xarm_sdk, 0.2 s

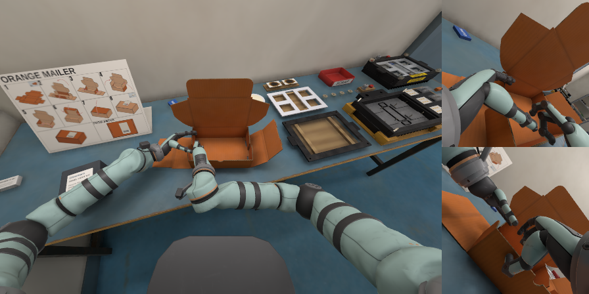R 446 74 72, 53 2 -85, 83 17 52, 31, tips 12 10 91, 13 69 92, 5 37 63. L 496 107 93, -2 -100 -6, -98 1 20, 81, tips 13 12 103, 18 -90 104, 6 -92 104. Base. Head 0 46. Camera 155 0 553, 57 0 -82, 0 -100 0
right.set_servo_cartesian([446.4, 74.2, 72.4, 148.3, 4.0, 99.0])
right.set_gripper_position(324)
right.move_thumb(11.7, 9.6, 90.9)
right.move_index(13.1, 69.2, 91.6)
right.move_middle(5.3, 36.6, 62.5)
left.set_servo_cartesian([495.7, 107.2, 92.5, 106.8, -77.9, -17.8])
left.set_gripper_position(850)
left.move_thumb(12.9, 11.5, 102.9)
left.move_index(18.0, -89.8, 104.0)
left.move_middle(6.4, -91.9, 104.3)
base.move(0.0, 0.0, 0.0)
head.move(0.1, 45.8)

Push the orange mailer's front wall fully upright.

right.set_servo_cartesian([448.9, 74.7, 70.9, 148.5, 4.0, 99.0])
right.set_gripper_position(306)
right.move_thumb(11.6, 11.3, 90.2)
right.move_index(13.3, 69.4, 91.7)
right.move_middle(5.3, 36.9, 62.1)
left.set_servo_cartesian([498.2, 109.3, 76.5, 123.6, -82.6, -33.9])
left.move_thumb(12.4, 11.7, 102.5)
left.move_index(17.4, -90.4, 103.6)
left.move_middle(-17.1, -100.7, 98.5)
